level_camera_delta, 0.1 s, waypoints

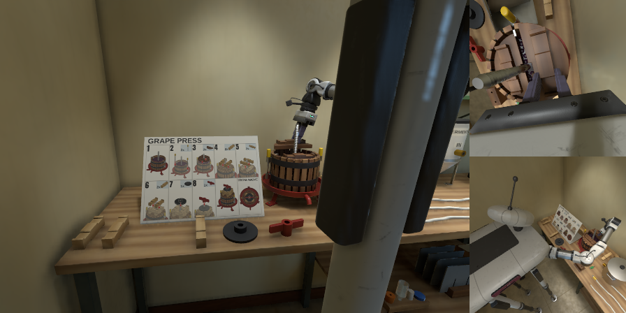R 266 169 921, -31 95 -4, -14 0 99, 28. Base. Camera 407, 0 26 97, 100 -1 0

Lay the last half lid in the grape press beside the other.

R501504486500500500473 B501500500
